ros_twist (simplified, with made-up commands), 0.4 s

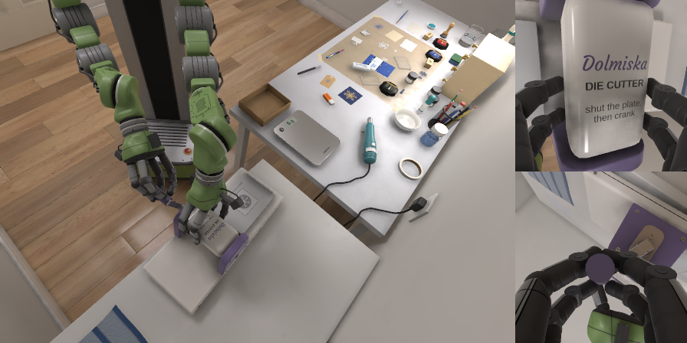R 733 174 167, 79 37 -49, -61 50 -61, 0, tips 21 -5 145, 18 6 145, -18 11 145, -18 -12 147. L 786 277 110, 38 -8 -92, 72 -60 35, 74, tips 19 47 146, 18 -42 146, -18 -45 146, -18 42 146. Camera 1012 311 771, -50 14 -86, 4 99 14

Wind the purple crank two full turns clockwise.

right_twist: {linear: {x: 0.061, y: -0.053, z: -0.097}, angular: {x: -0.45, y: -0.54, z: 0.01}}
right_gripper: {position: 0.000}
right_thumb: {thumb_x: 0.000, thumb_y: 0.000, thumb_z: 0.000}
right_index: {index_x: 0.000, index_y: 0.000, index_z: 0.004}
right_middle: {middle_x: 0.000, middle_y: 0.000, middle_z: 0.000}
right_ring: {ring_x: 0.000, ring_y: 0.000, ring_z: 0.000}
left_twist: {linear: {x: 0.001, y: -0.002, z: 0.000}, angular: {x: 0.00, y: 0.00, z: 0.00}}
left_gripper: {position: 0.059}
left_thumb: {thumb_x: 0.000, thumb_y: 0.000, thumb_z: 0.000}
left_index: {index_x: 0.000, index_y: 0.000, index_z: 0.000}
left_middle: {middle_x: 0.000, middle_y: 0.000, middle_z: 0.000}
left_ring: {ring_x: 0.000, ring_y: 0.000, ring_z: 0.000}
